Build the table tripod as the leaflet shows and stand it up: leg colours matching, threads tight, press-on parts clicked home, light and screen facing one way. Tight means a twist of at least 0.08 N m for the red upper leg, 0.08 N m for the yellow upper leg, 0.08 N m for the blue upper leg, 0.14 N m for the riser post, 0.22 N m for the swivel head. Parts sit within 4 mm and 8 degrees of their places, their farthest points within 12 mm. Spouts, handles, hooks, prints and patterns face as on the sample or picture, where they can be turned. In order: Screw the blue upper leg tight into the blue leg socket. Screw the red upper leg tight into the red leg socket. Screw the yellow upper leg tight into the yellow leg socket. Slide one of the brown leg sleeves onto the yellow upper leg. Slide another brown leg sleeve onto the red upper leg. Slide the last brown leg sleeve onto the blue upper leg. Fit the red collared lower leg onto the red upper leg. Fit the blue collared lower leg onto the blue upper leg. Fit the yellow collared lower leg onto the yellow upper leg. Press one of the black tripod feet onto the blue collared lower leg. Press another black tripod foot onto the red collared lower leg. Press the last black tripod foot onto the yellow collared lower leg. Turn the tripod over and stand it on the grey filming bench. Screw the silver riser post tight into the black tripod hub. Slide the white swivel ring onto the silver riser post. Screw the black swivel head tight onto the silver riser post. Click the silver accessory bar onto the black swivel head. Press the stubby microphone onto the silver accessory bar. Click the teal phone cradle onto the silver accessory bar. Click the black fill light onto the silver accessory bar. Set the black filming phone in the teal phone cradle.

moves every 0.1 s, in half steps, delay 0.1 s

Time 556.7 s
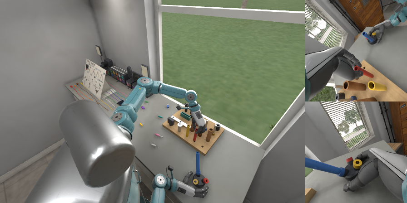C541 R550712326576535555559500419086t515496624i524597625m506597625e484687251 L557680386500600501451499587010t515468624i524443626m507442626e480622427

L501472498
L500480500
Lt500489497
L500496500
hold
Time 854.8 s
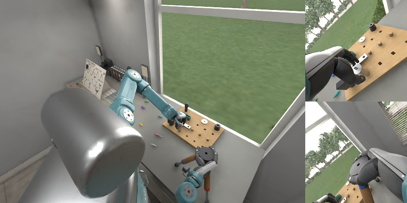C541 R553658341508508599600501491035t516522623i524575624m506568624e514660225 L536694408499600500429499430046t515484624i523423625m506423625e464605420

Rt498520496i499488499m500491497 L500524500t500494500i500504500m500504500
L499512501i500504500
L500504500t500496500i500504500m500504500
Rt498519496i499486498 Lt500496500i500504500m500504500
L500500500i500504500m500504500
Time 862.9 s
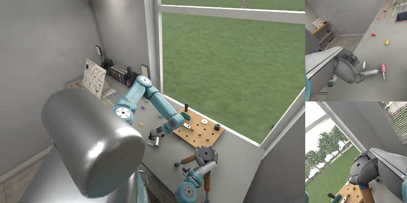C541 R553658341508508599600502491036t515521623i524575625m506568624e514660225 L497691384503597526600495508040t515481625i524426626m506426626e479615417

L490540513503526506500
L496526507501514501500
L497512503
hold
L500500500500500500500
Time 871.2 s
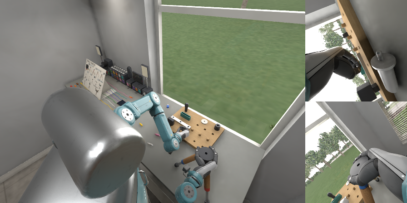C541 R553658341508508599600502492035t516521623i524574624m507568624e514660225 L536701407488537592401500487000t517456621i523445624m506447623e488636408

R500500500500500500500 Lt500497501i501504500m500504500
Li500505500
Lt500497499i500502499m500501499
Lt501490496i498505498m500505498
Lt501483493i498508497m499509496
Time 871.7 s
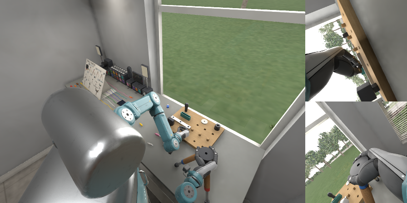C541 R553658341508508599600503491035t516521623i524574624m507568624e514660225 L536701407488537592401500487000t515459625i524448625m506449625e488636408

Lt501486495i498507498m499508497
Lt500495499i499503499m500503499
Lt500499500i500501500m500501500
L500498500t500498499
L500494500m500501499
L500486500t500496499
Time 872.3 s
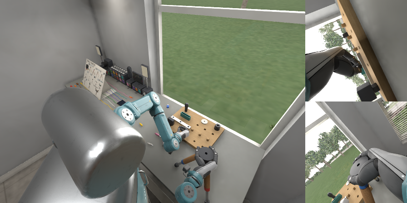C541 R553658341508508599600503491035t516521623i524574624m507568624e514660225 L536701407488537592401500487000t515458624i524449626m506450625e488636408

L500474500499502501500
L497464500497504506500t500497499m500501499
L494456497494508514500t500505500i500494500m500493501
L492452494488514522500t500518501i501483501m500480502
L486452491483522534500t499525500i501477500m501476500
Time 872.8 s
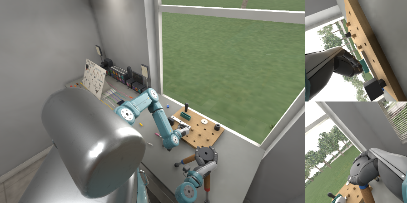C541 R553658341508508599600503491035t516521623i524574624m507568624e514660225 L536693407489539591401494491000t516458624i524448626m506449625e485630411

L482454487478530546500i500480499m500480499
L479458487474536556500
L478462486469540560500i499495500
L475468483468544562500
L473472481468546562500
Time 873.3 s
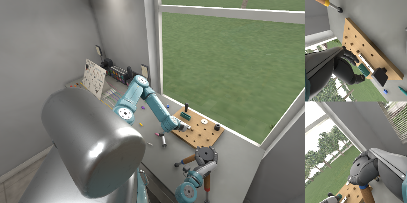C541 R553658341508508599600503491035t516521623i524574624m507568624e514660225 L531682403494555584415454524045t515483624i524423625m507423625e471612419

L471480481468550559500
L469488480468552556500
L468496478471556553500
L468502478471560551500
L466510480471562548500
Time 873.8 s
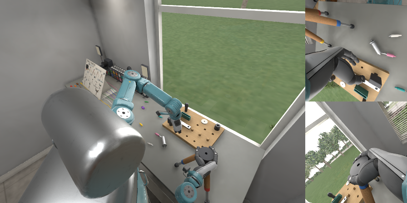C541 R553658341508508599600503491035t516521623i524574624m507568624e514660225 L523678397496574568470435569046t515483624i524423626m507422625e464605420

L466516480471564545500
L471520481473568541500
L473524481474572536500
L475530486476574532500
L476534487476574529500
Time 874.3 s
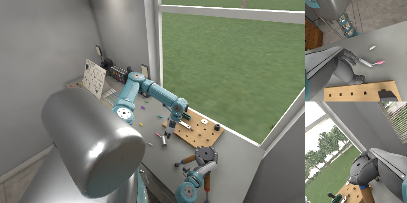C541 R553658341508508599600503491035t516521623i524574624m507568624e514660225 L515682391499587550535454581046t515483624i524423626m507422625e470609419

L479536490474576525500
L482538490476574524500e535524491
L483540491477570522500e537522489
L485538493480562520500
L486534494484550515500
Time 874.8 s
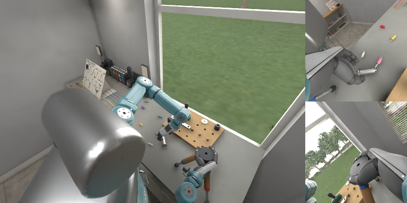C541 R553658341508508599600503491035t516521623i524574624m507568624e514660225 L509692387503596527589485544046t515483624i524423626m507422625e480616417

L490530496489536511500
L496524499493522507500
L497516500496512504500
L499508501
L500502500
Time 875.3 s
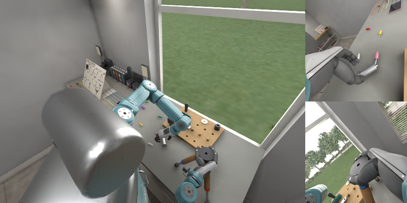C541 R553658341508508599600503491035t516521623i524574624m507568624e514660225 L507700386499599515600500510046t515483624i524423626m507422625e484620415

hold
hold
L501506501
L500514503499500499500
L500526506
L498534507
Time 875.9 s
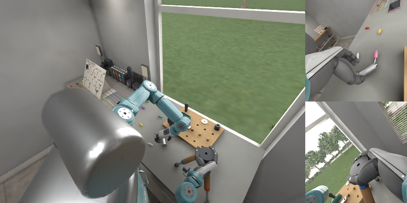C541 R553658341508508599600503491035t516521623i524574624m507568624e514660225 L507703386499599514600500509046t515483624i524423626m507422625e484621415

L500536506
L500532506t501497500i500503499m500502500
Rt501519497 L499522504t501495500i500506499m500504500
L500512503i500505500m500504500
Lt500496500i500504500m500504500
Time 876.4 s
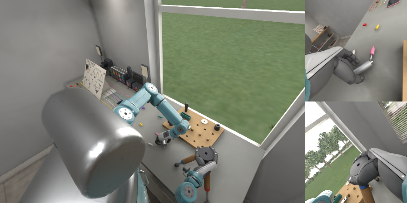C541 R553658341508508599600503491035t516521623i524574624m507568624e514660225 L506710388499599514600500509041t515481624i524425625m507424625e486624413

Lt500497500i500504500m500504500
Lt500497500i500504500m500504500
Lt500497500i500504500m500504500
Rt500518497i499489499m499491496 Lt500497500i500504500m500504500
Lt500497500i500504500m500504500
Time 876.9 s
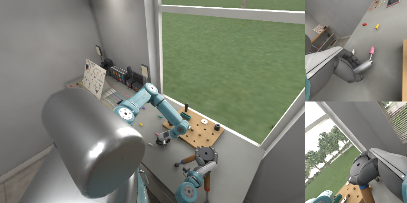C541 R553658341508508599600503491035t516521623i524574624m507568624e514660225 L506711388499599514600500509029t515476624i524433625m507431625e486624413

Lt500497500i500504500m500504500
Lt500496500i500504500m500504500
Li500504500m500504500
Lt500501500i500499500m500504500
L500498500t500496499i500502499m500501499
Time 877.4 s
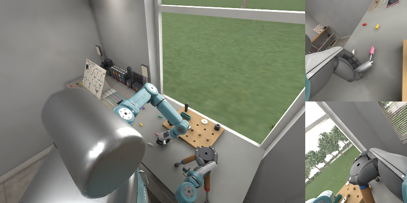C541 R553658341508508599600503491035t516521623i524575624m506568624e514660225 L506711388499599514600500509021t516473624i524437625m507437625e486624413

L500494500t501484496i499507498m499505498
L500482497t502474491i498512496m499510495
L500472494t503472490i498513496m499512495
L500466494i498514495m500513494
L501464496
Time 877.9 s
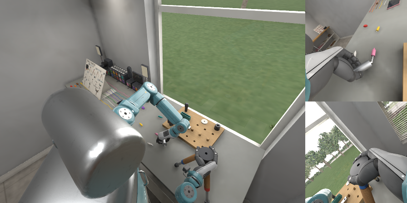C541 R553658341508508599600503491035t516521623i524575624m506568624e514660225 L506707387499599514600500509018t515470624i524437625m506437625e485623414

L500470497
L500482497i497514495
L500490500
L500496500
hold
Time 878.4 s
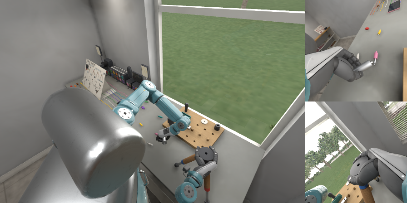C541 R553658341508508599600503491035t516521623i524575624m506568624e514660225 L507701386499599514600500509018t515470624i524438625m507437625e483620415

hold
L500490500
L500478500
L500462500
L500448500
L500430500
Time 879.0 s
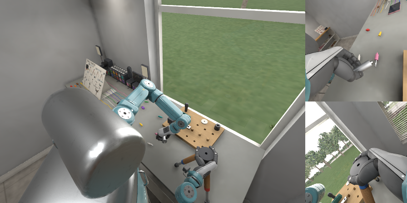C541 R553658341508508599600502491035t516521623i524575624m506568624e514660225 L506696386499599514600500509018t515470624i524438625m507437625e482619416

L500416500
L500406500
L500404500
L504412501503498497500
L511424503507494493500
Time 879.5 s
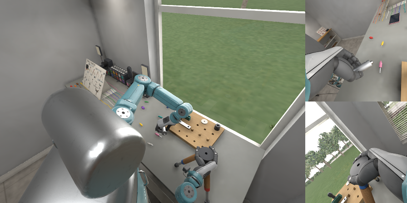C541 R553658341508508599600503491035t516521623i524575624m506568624e514660225 L507673386500599514600499509018t515470624i524438625m507437625e477612418

L523448503514490486500
L535472505520486478500
L549498508526482469500
L562520506532476461500
L569536502532470452500e528506492
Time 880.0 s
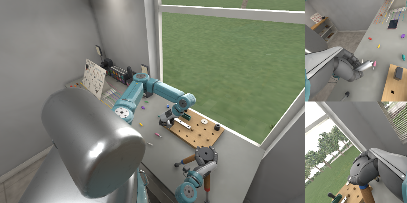C541 R553658341508508599600503491035t516521623i524575624m506568624e514660225 L515662388514595529596480518018t515470624i524438625m507437625e478610418

L574544498532468447500
L576544493525468442500
L575544485518468441500
L570542480511466439500
L564540477504464438500
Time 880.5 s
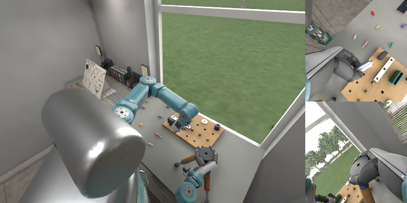C541 R553658341508508599600503491035t516521623i524575624m506568624e514660225 L536672389541569559567433532018t515470624i524438625m507437625e487614415

L558538474497464439500
L551536472492464440500
L543532475487462440500
L536528479482462442500
L527526488480462442500
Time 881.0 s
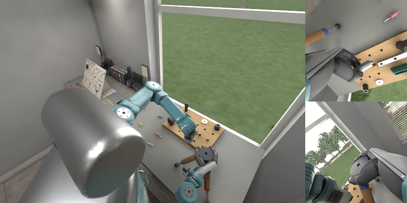C541 R553658341508508599600503491035t516521623i524575624m506568624e514660225 L551680383549545575507412548018t515470624i524438625m507437625e491621412

L520522495478460443500
L510518504477460445500
L501516513477460445500e482514504
L488512525480460445500
L480506536482460445500
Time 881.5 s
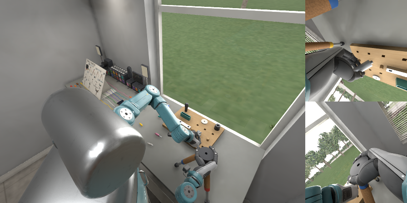C541 R553658341508508599600503491035t516521623i524575624m506568624e514660225 L555685382541537583451432555018t515470624i524438625m507437625e488627412

L470502549484460446500
L461498555488462448500
L454494559494466450500
L451494559496470456500
L454498553499476465500
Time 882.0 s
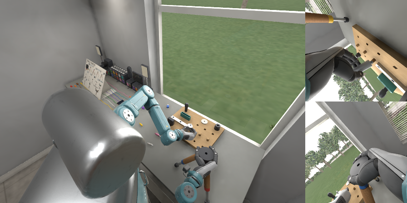C541 R553658341508508599600503491035t516521623i524575624m506568624e514660225 L546686396526531591408479533018t515470624i524438625m507437625e479628414

L460504545500482472500
L470508532503488480500
L480510520503492489500
L490512510500496494500
L496512504500498497500
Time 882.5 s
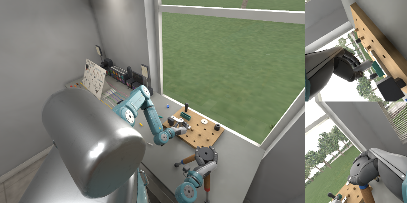C541 R553658341508508599600503491035t516521623i524575624m506568624e514660225 L536686407519526595402502519018t515470624i524438625m507437625e474628415

L500506500
hold
hold
L500504500
L500510500
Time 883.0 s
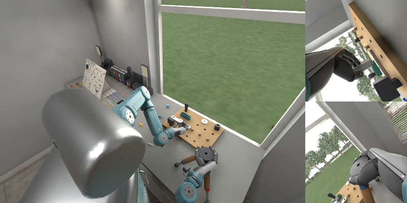C541 R553658341508508599600503491035t516521623i524575624m506568624e514660225 L536688407518526595402503518018t515470624i524438625m507437625e474629415

L500518500501500501500
L500522500
L500524500
L501524499
L501520499
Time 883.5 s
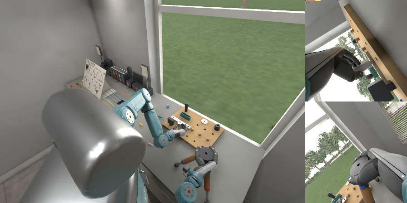C541 R553658341508508599600503491035t516521623i524575624m506568624e514660225 L536693407518525595402502518018t515470624i524438625m507437625e475632413

L500512500501500501500
L500506500
Lt504474490m498513495
hold
hold
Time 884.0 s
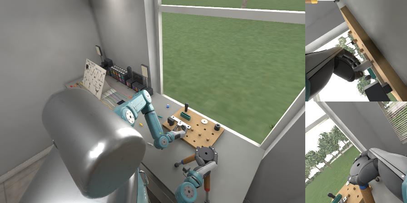C541 R553658341508508599600503491035t516521623i524575624m506568624e514660225 L536696407518525595402502518018t516470624i524438625m507437625e476635412

L500502500
L500504500
L500504500
L500504500
hold
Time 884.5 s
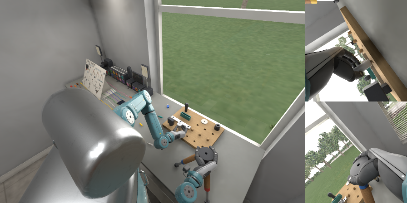C541 R553658341508508599600503491035t516521623i524575624m506568624e514660225 L536696407518525595402502518017t517470624i523438625m505438625e476635412

hold
L497502500500500497500
L494502500499500493500
L494502500499500490500
L494502500499500490500t502474490m500511495
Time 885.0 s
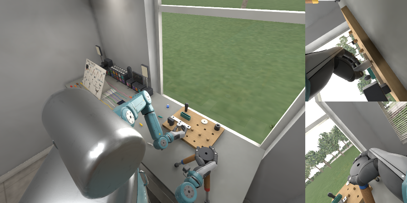C541 R553658341508508599600503491035t516521623i524575624m506568624e514660225 L535696407519524595402506518017t516470624i523438625m505438625e476636412

L494502500500500492500
L494502500
L494502500
L496502501
L497500500
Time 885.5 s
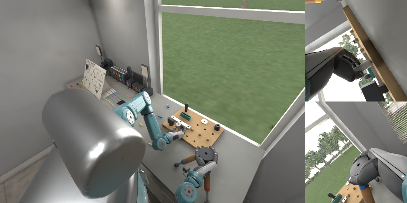C541 R553658341508508599600503491035t516521623i524575624m506568624e514660225 L534697407520523595402510518017t516470624i523438625m506438625e475637412

Rt499517497i499488498m500492496 L497500500
hold
Lt501474490
Rt499519497m499491497
Rt499520496i499488498
Rm499491496
Rm500491496 L503498500500500506500
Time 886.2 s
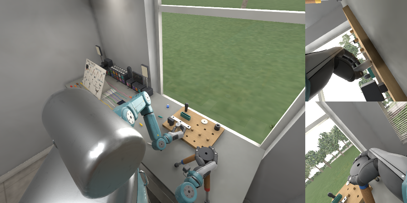C541 R553658341508508599600503492034t515521623i524573624m506568624e514660225 L533697407520523595402510518017t516470624i523437625m506438625e475637412

Rt500519497i499489499 L506498500500500511500e508488503
L508500500498500516500
L510500502498500518500t500474490
L507502502498500516500
L506504500500500511500
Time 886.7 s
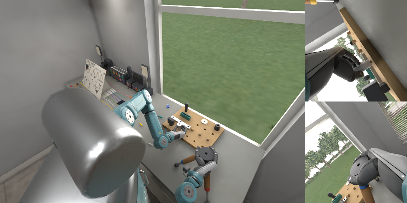C541 R553658341508508599600503491035t516521623i524574624m507568624e514660225 L535697407517526595402499518017t516470624i523437625m506438625e476634412

Rt500518497m499492497 L503506500
L500506500
Rt500517497i499489499
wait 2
L500502500t500487496i499508498m500506498
Lt499500500i500501500m500501500
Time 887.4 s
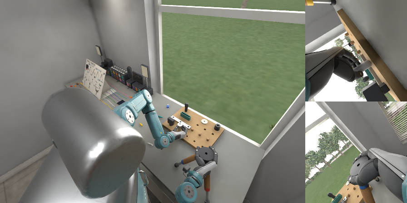C541 R553658341508508599600503491035t516521623i524575624m506568624e514660225 L536698407516527595402495518017t516470624i523437625m506438625e477634412

Rt500518497i499488498 Lt500501500i500499500m500499500
Lt500501500i500498500m500498500
Lt500501500i500498500m500498500
Lt500502500i500498500m500497500
Lt499508500i500492500m500492500
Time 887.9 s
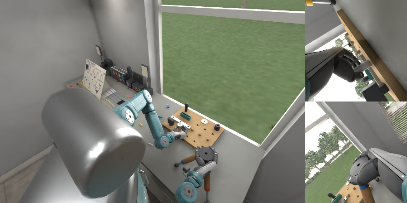C541 R553658341508508599600503491035t516521623i524574624m506568624e514660225 L536698407516527595402495518022t516473624i524435625m506436625e477634412

Lt499512500i500488500m500487500
hold
Lt500505500i500494500
hold
Lm501499500
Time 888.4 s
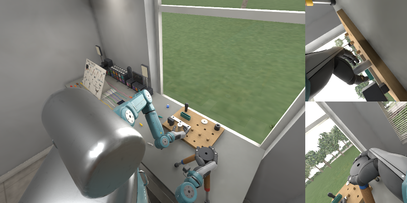C541 R553658341508508599600503492035t516521623i524574624m506568624e514660225 L536698407516527595402495518046t515484624i524423626m506423625e477634412

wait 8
L500498500
L500496500
L500490500
L500484500
L500474500
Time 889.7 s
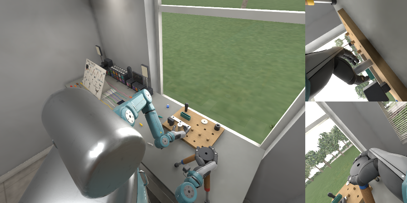C541 R553658341508508599600503492035t516521623i524574624m506568624e514660225 L536697407516527595402495518048t515485624i524422626m507421625e477634413

L500466500
L500460500499498499500
L501456501494494497500
L501458501487486493500t500499500i500501500m500501500
L501464501480478486500
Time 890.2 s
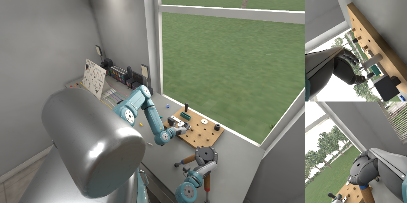C541 R553658341508508599600503492035t516521623i524574624m506568624e514660225 L536687407513530595401497515048t515484624i524422626m507422625e475628415

L504470501472468480500
L506476503462458473500
L504480504455450468500
L506482506450444465500
L504484507447442465500
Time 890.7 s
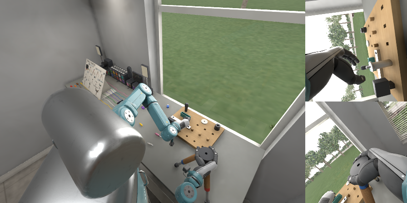C541 R553658341508508599600503492035t516521623i524574624m506568624e514660225 L536681408491559580405519475046t515484624i524423626m507422625e476626415

L501486510447442465500
L501486510448442464500
L500488508448442464500
L497492508450444465500
L496496510454448470500
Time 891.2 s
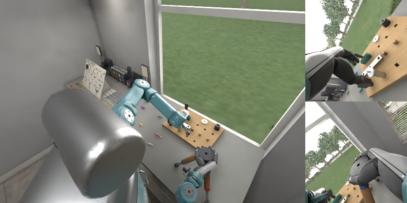C541 R553658341508508599600503492035t516521623i524574624m506568624e514660225 L536679408484591539437521425046t515484624i524423626m507422625e475619417

L497502508461456474500
L497506506468466478500
L497508503478476486500
L499510501489486491500
L499510501496494496500
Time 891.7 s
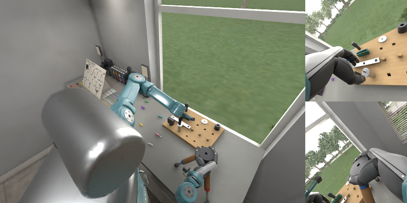C541 R553658341508508599600503492035t516521623i524574624m506568624e514660225 L536680408499600501473501404046t515484624i524423626m507422625e469610419

hold
hold
hold
L501506501
L503514500
L501528499499500501500
